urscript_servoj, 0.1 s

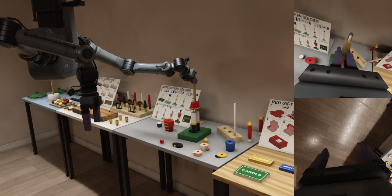R joints -27 110 14 125 -68 6 134, 348 -417 1160, 0 0 -100, 0 100 0, 94. L joints 54 24 -48 59 22 -86 -118, 734 409 1168, 38 69 -62, 88 -48 0, 15. Torso joints 610. Base. Camera 825 -1502 1532, -21 95 -23, 98 20 -7
servoj([-0.4770, 1.9239, 0.2470, 2.1881, -1.1834, 0.1114, 2.3371]) # right
rq_move(0) # right
servoj([0.9466, 0.4148, -0.8455, 1.0330, 0.3909, -1.5030, -2.0627]) # left
rq_move(214) # left
set_torso([0.610])
set_base([0.000, 0.000, 0.0000])

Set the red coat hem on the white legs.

servoj([-0.4787, 1.9254, 0.2479, 2.1877, -1.1825, 0.1113, 2.3377]) # right
servoj([0.9379, 0.4122, -0.8478, 1.0233, 0.3909, -1.4907, -2.0542]) # left
rq_move(255) # left
set_base([0.000, 0.000, -0.0003])
